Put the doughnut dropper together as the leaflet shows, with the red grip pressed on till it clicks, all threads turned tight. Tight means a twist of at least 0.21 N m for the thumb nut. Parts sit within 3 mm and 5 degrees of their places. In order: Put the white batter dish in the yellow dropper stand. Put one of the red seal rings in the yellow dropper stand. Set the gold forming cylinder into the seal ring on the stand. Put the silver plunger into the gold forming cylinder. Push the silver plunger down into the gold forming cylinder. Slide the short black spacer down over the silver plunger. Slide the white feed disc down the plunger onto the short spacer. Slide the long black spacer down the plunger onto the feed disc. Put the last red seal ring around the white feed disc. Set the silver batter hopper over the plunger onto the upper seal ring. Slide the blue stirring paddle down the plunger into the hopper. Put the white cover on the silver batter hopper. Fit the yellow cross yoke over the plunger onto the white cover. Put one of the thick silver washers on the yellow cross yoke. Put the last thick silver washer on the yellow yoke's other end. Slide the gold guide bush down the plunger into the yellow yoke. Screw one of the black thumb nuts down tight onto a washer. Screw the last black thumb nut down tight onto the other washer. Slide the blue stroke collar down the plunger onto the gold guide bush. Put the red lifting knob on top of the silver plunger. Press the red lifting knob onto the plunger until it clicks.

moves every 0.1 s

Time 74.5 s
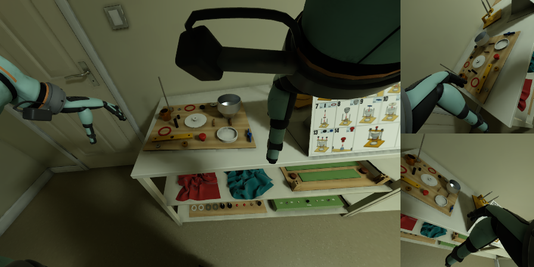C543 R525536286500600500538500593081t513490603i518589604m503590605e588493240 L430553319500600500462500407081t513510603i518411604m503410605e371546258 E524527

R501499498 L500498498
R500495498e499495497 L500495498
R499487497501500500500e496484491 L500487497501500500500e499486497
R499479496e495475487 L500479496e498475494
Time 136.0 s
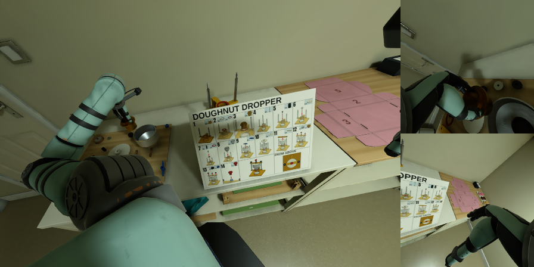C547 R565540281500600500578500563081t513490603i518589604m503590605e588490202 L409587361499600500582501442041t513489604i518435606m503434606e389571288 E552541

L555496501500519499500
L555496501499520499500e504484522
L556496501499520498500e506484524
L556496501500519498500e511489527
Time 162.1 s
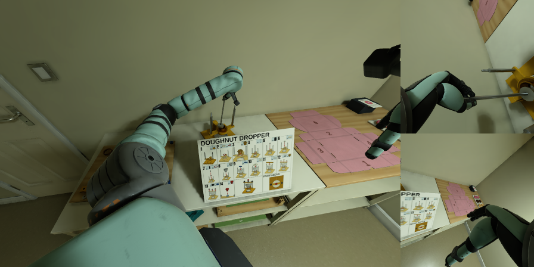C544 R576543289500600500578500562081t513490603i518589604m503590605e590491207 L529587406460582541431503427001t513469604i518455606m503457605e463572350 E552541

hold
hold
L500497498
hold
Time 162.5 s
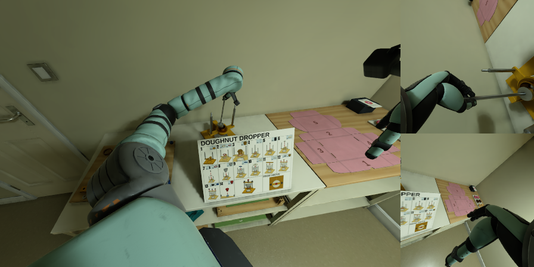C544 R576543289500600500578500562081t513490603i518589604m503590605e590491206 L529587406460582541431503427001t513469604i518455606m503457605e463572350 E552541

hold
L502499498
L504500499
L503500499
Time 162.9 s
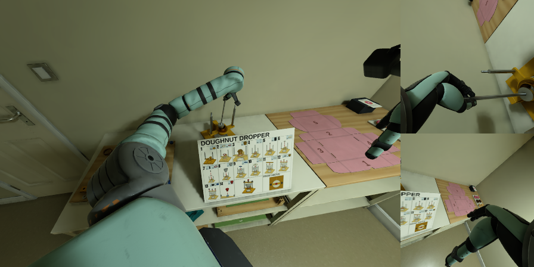C544 R576543289500600500578500562081t513490603i518589604m503590605e591491207 L530587406460582541431503427001t513469604i518455606m503457605e464572350 E552541

L502500498
L503501498
L504502499
L502501498
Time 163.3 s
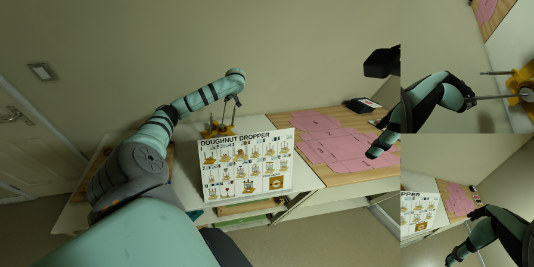C544 R576543289500600500578500562081t513490603i518589604m503590605e590491207 L532589407460582541431503427001t513469604i518455606m503457605e466573350 E552541

L499500498
L498500498
L497500497
L496499497
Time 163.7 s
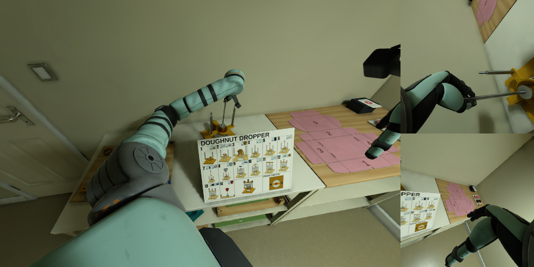C544 R576543289500600500578500562081t513490603i518589604m503590605e591491207 L531590406460582541431503427001t512469604i518455606m503457605e464574350 E552541

L496499498
L497499498
L498499498
hold
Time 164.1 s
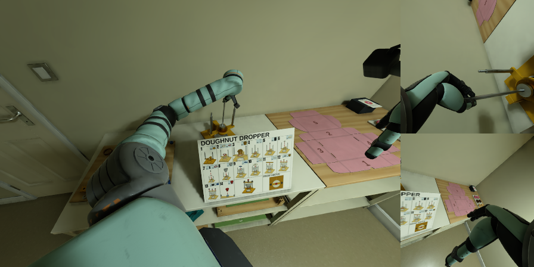C544 R576543289500600500578500562081t513490603i518589604m503590605e591491207 L530590406460582541431503427001t512469604i518455606m503457605e464574349 E552541

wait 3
L499499499
hold
hold
L501499501
L502499504
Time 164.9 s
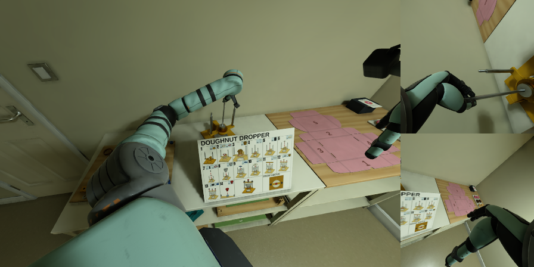C544 R576543289500600500578500562081t513490603i518589604m503590605e591491207 L530590407460582541431503427001t512469604i518455606m503457605e464573350 E552541

L502499505
L501499506
L502499507
L502499507
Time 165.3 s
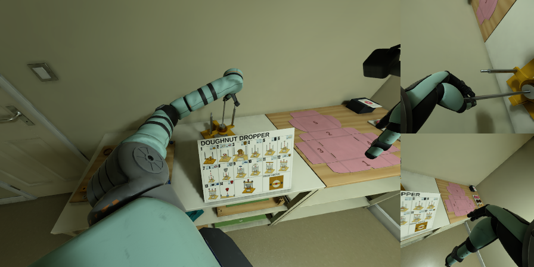C544 R576543289500600500578500562081t513490603i518589604m503590605e591491207 L531590410460582541431502427001t512469604i518455606m503456605e466573350 E552541

L502498507
L501498506
L501498502
hold
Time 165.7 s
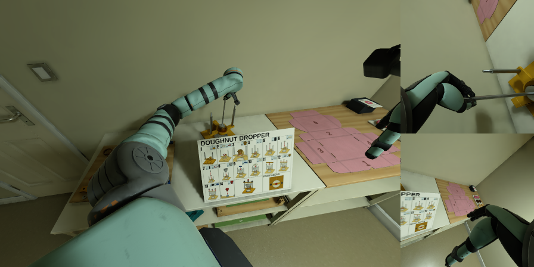C544 R576543289500600500578500562081t513490603i518589604m503590605e590491206 L531590413460582541431503427001t512469604i518455606m503456605e467573350 E552541

L498498496
L497498494
L497499492
L498499490
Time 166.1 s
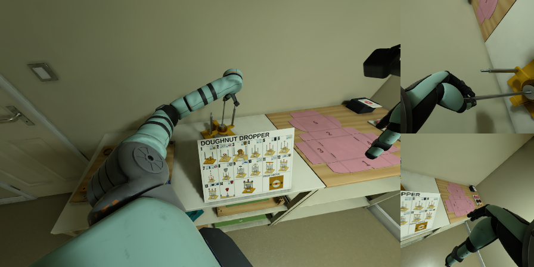C544 R576543289500600500578500562081t513490603i518589604m503590605e590491207 L531591411460582541431503427001t512469604i518455606m503456605e466573350 E552541

L498499490
L497499490
L497499491
L498499493
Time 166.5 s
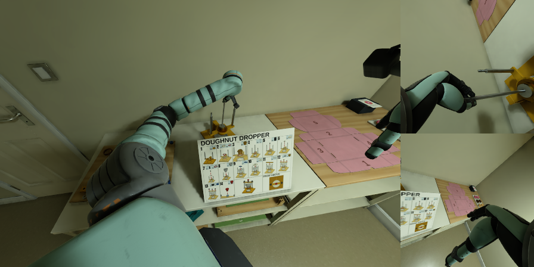C544 R576543289500600500578500562081t513490603i518589604m503590605e590491207 L530591407460582541431503427001t512469604i518455606m503457605e464574349 E552541

L499499495
L499499496
hold
L500499498
hold
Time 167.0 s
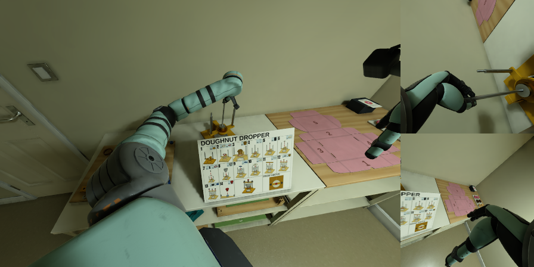C544 R576543289500600500578500562081t513490603i518589604m503590605e591491207 L530591406460582541431503427001t512469604i518455606m503457605e463574349 E552541

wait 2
Lt502495498i499505498
Lt501500500i500501500m500501500
Lt500501500i500499500m500499500
Lt500501500i500498500m500498500
Lt500502500i500498500m500497500
Lt500502500i500497500m500496500
Lt500507500i500491499m500491500
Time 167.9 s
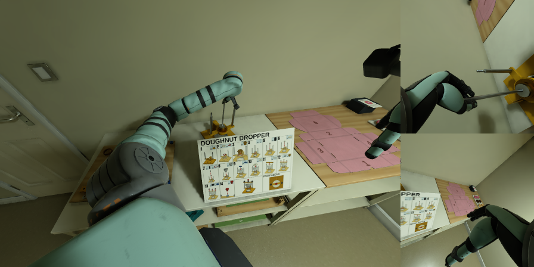C544 R576543289500600500578500562081t513490603i518589604m503590605e590491207 L530591406460582541431503427007t512473604i518452606m503454605e463574349 E552541

Lt500505500i500493499
Lt500502500m500494500
hold
hold
hold
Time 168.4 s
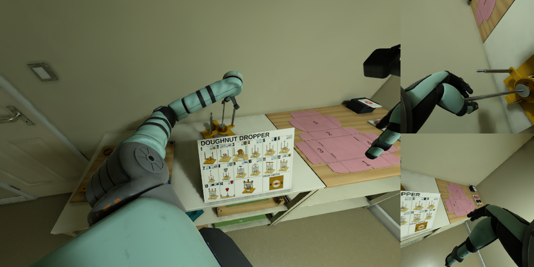C544 R576543289500600500578500562081t513490603i518589604m503590605e590491207 L530591406460582541431503427018t512476604i518445605m503446605e463574349 E552541

hold
hold
L499497498498500498500
L499494499496500495500
L499491499493500493500
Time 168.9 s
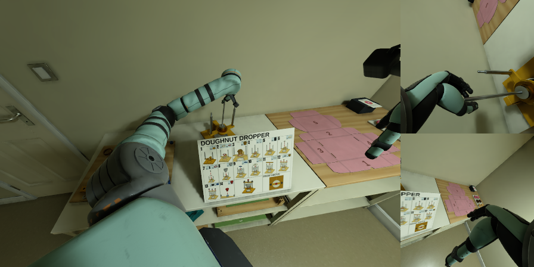C544 R576543289500600500578500562081t513490603i518589604m503590605e590491207 L529590406464586537432503427018t512476604i518445605m503446605e463574349 E552541

L499489499490500491500
L498488500489500489500
L498488500488500489500
L498488500488500489500
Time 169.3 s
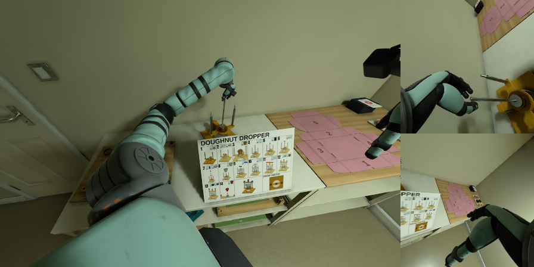C544 R576543289500600500578500562081t513490603i518589604m503590605e591491207 L529586406479595521432501427018t512476604i518445605m503446605e461572350 E552541

L498487500489500488500
L498488500489500489500
L499490499490500491500
L499492499492500492500
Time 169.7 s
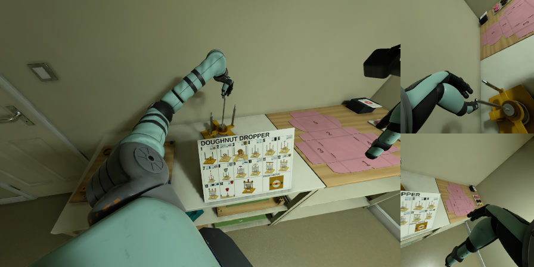C544 R576543289500600500578500562081t513490603i518589604m503590605e591491207 L529582406495600505432500427018t512476604i518445605m503446605e461570350 E552541

L499494499495500494500
L499495499497500497500
L500496498498500498500
L500497498
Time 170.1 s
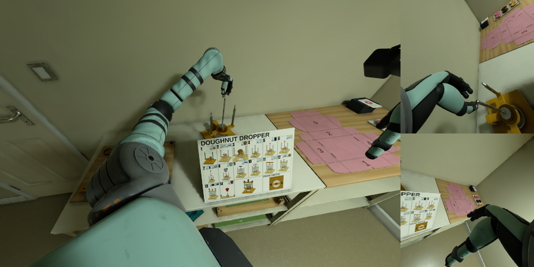C544 R576543289500600500578500562081t513490603i518589604m503590605e591491207 L529581406500600500432500427018t512476604i518445605m503446605e460569350 E552541

hold
L499498499500500500500
hold
L500498498
Lt504499500i500496501m500499501
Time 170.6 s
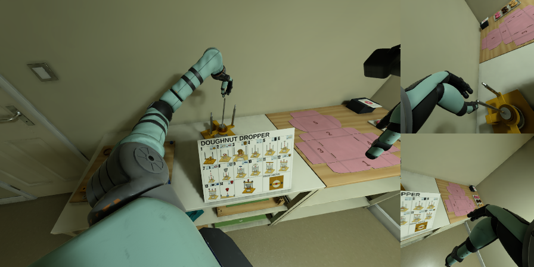C544 R576543289500600500578500562081t513490603i518589604m503590605e591491207 L529581406500600500432500427018t512476604i518445605m503446605e460569350 E552541

Lt523489498i501480501m500489504
Lt539473488i502456493m500461502
Lt539459474i503448483m500446494
Lt519451464i503455476m500442480
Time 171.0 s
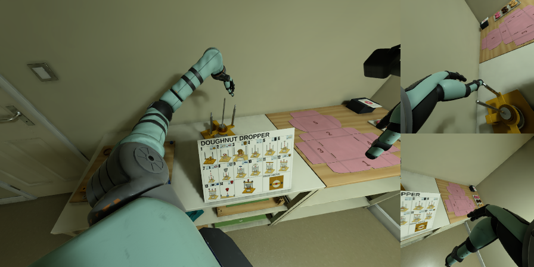C544 R576543289500600500578500562081t513490603i518589604m503590605e591491207 L529581406500600500432500427034t555447589i521398597m503401606e460569350 E552541

Lt497458467i502476483m500464481
Li501489490m500483487
Lt492491493i499500500m500496496
Lt497504504i495518515m500518511
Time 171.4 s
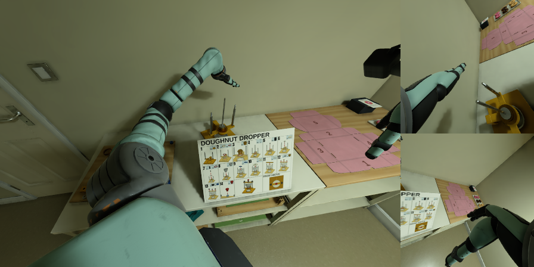C544 R576543289500600500578500562081t513490603i518589604m503590605e591491207 L529581406500600500432500427020t549415564i521385588m503379593e460569350 E552541

Lt496518510i491546524m500558513
Lt487529511i494568519m501581486
Lt476537503i497559507m502566464
Lt476533497i501536498m501532463
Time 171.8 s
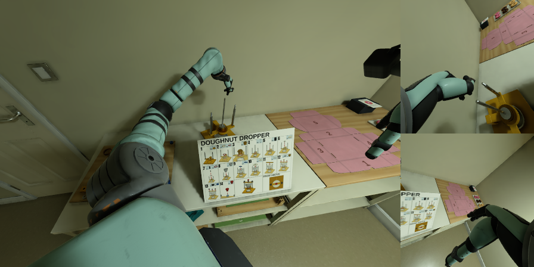C544 R576543289500600500578500562081t513490603i518589604m503590605e591491207 L529581406500600500432500427000t532445573i514450607m504460577e460569350 E552541

Lt483522495i501514497
Lt490512497i500504499
Lt495503497i500504499m501500495
L499501499t497502498i500503499
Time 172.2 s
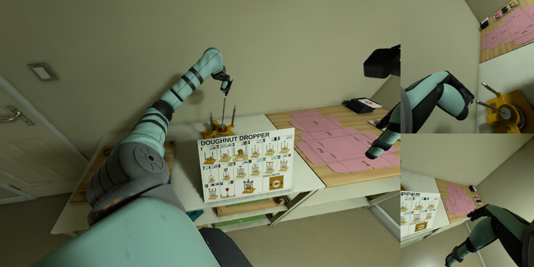C544 R576543289500600500578500562081t513490603i518589604m503590605e591491207 L529581406500600500432500427000t519462569i514459605m505463564e460569350 E552541

L498507499i500502499
L497511499
L498510499i500499500
L500509498
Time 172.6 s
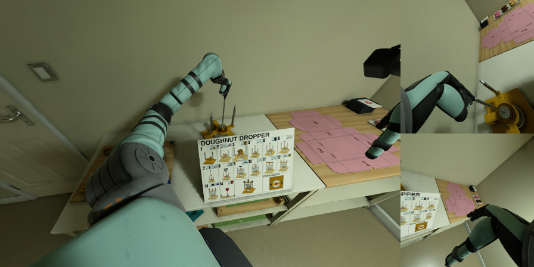C544 R576543289500600500578500562081t513490603i518589604m503590605e591491207 L529585407500600500432500427000t518463568i515462604m506463562e459571350 E552541

L500512498i500498501
L500513499i499496501
L499513500
L499514500i499498501
